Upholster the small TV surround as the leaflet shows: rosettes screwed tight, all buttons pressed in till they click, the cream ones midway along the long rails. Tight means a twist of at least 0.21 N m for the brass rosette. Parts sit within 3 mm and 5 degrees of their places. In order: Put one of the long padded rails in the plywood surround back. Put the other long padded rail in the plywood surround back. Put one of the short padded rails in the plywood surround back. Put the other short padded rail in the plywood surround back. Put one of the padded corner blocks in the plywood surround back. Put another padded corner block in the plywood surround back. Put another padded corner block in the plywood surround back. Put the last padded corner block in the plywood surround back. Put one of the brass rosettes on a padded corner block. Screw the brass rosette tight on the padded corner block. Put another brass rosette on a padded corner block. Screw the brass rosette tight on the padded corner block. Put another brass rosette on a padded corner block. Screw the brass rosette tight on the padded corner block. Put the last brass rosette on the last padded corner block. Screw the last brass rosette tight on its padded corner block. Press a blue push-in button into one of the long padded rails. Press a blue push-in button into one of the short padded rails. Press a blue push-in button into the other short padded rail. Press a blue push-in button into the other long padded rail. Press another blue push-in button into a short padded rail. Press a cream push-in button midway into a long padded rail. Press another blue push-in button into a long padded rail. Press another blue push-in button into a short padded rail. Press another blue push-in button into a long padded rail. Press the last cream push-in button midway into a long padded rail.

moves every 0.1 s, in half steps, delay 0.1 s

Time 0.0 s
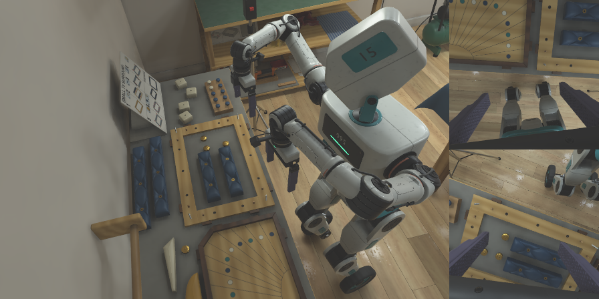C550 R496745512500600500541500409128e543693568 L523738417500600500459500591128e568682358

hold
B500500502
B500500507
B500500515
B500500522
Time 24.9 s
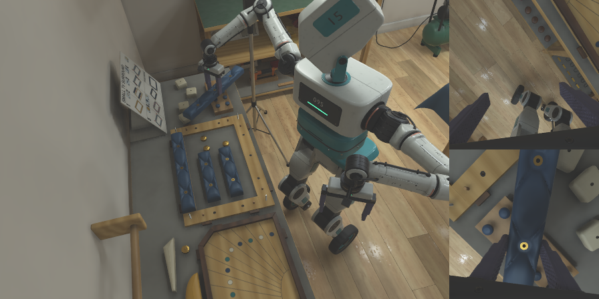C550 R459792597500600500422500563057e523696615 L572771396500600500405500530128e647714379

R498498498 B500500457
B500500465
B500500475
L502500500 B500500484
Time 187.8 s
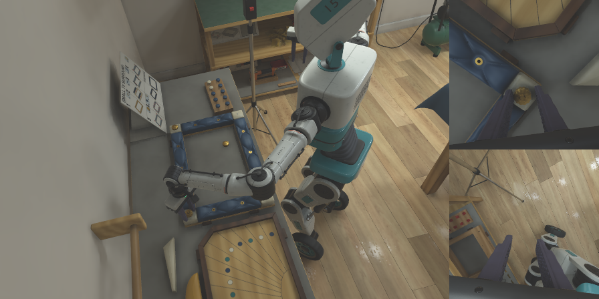C550 R567771617500600500592500461044e636722639 L433799418500600501446501416040e506723400

hold
hold
L498500496498508500500
L498500496498546502500
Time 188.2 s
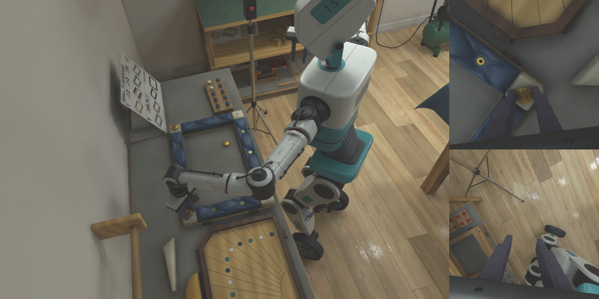C550 R567771617500600500592500461044e637722639 L434799418500600501446501416031e506723400

L498500496500586502500
L498500496500604500500
L498500496498608500500
L498500498500610502500
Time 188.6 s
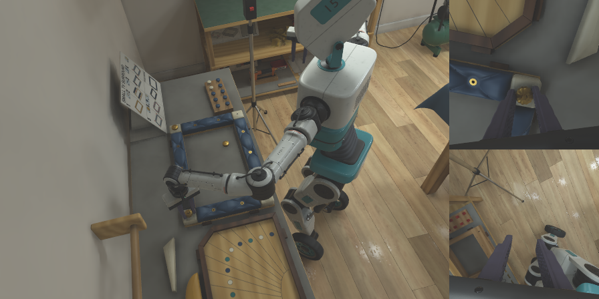C550 R567771617500600500592500461044e636723639 L433799418501600501406501465031e505723400

L500500498500610500500
L500500498500608500500
L502500498500608500500
L502500498500608502500
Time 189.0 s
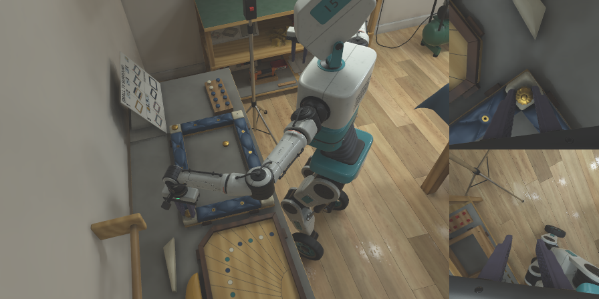C550 R567771617500600500592500461044e636722639 L433799418501600500411500545031e505724400

L502500496500608502500
L504500496500608500500
L504500496500608500500e500502500
L504500496498608500500
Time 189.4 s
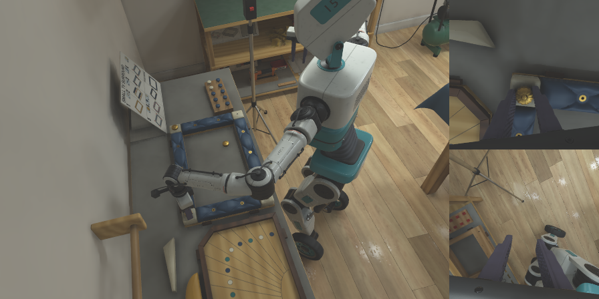C550 R567771617500600500592500461044e636723639 L433799418500600500473500596031e505724400

L504500494498608500500
L504500494498608498500
L504500492498608498500
L504500492498608500500
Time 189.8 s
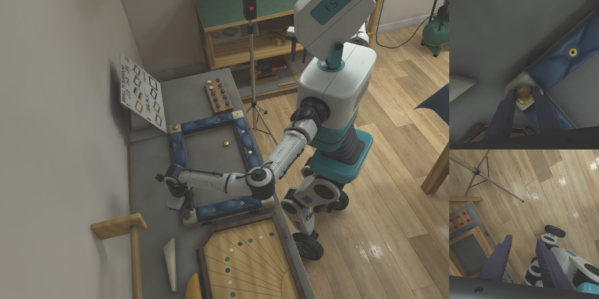C550 R567771617500600500592500461044e636723639 L433799419499600500544500590031e506724400

L504500492498608500500
L502500490498608500500
L502500490498608500500
L502500490498606500500
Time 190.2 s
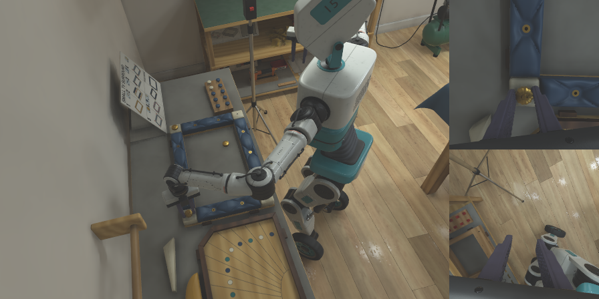C550 R567771617500600500592500461044e636723639 L433799419500600501598500518031e506723400

L500500490498606500500
L500500490498608502500
L498500490498608502500e502498498
L498500490498608502500e500500500
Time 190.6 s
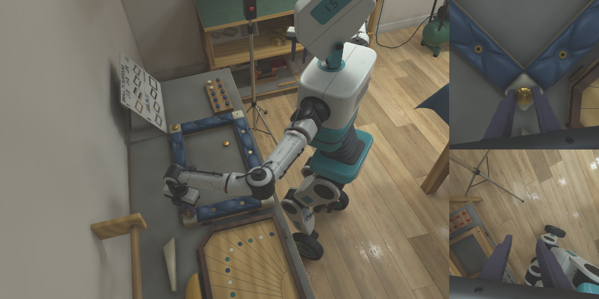C550 R567771617500600500592500461044e636723639 L433799419500600501586500449031e506723400

L498500490498606502500e502500500
L498500492500606502500e502498500
L496500492500600502510e502498500
L496500492500562502509e502498500
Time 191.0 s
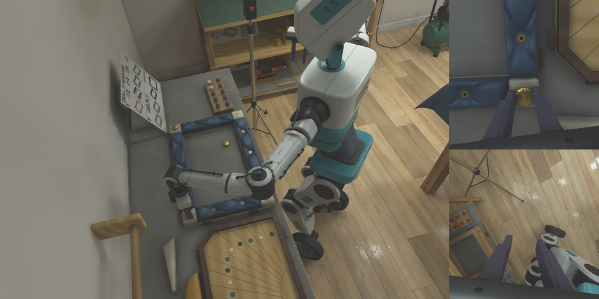C550 R567771617500600500592500461044e636723639 L434800419501600501512500401031e505723400

L496500494500522502500e502498500
Le502498500
Le500500500
hold
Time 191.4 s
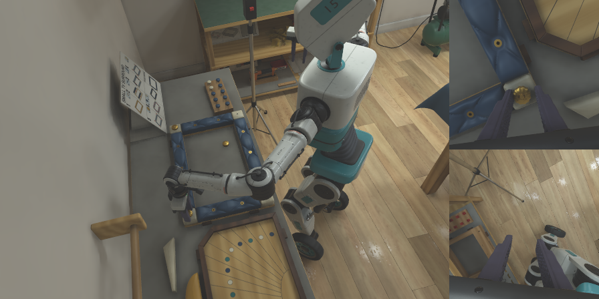C550 R567771617500600500592500461044e636723639 L433800418500600500493500400040e506723400

hold
hold
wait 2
L500500500500454500500
L500500500500408500500
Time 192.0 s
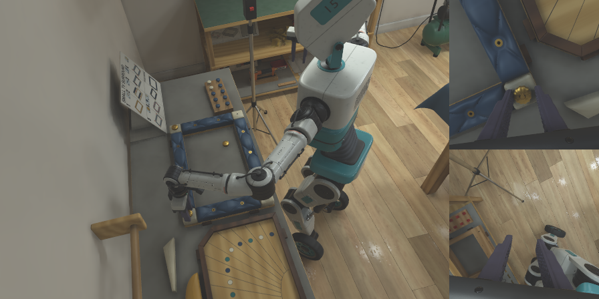C550 R567771617500600500592500461044e636723639 L433800418500600500507500400040e506723400

L500500500500392500500
L500500500500392500500
L500500500500392500500
L500500500500392500500
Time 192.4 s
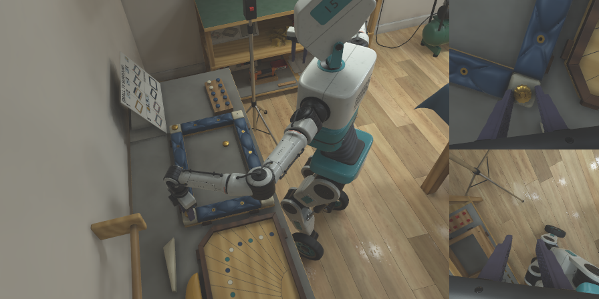C550 R567771617500600500592500461044e636723639 L433800418500600500578501437040e506723400

L500500500500392500500
L500500500500392500500
L500500500500390500500
L500500498500390500500
